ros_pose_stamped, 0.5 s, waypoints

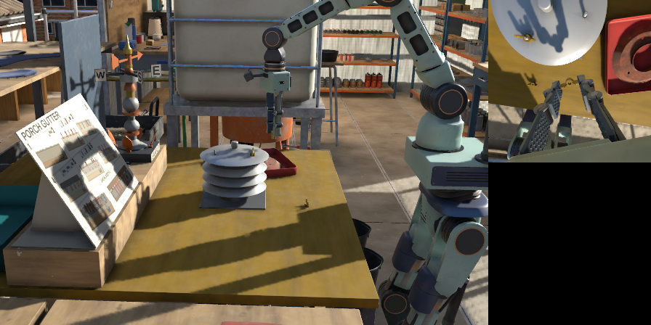R 522 -74 1093, -1 0 -100, 43 -90 0, 33. Base. Camera 556 1664 1548, 3 -95 -31, -100 -4 1
pose: {position: {x: 0.5224, y: -0.0736, z: 1.0932}, orientation: {x: -0.976, y: -0.218, z: 0.004, w: 0.000}}
gripper: {position: 0.0327}
base: {forward: 0.0000, left: 0.0000, turn_left: 0.000}

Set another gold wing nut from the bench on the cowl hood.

pose: {position: {x: 0.6069, y: -0.0781, z: 1.1260}, orientation: {x: -0.922, y: -0.387, z: 0.002, w: -0.001}}
gripper: {position: 0.0216}
base: {forward: -0.0004, left: 0.0000, turn_left: 0.000}
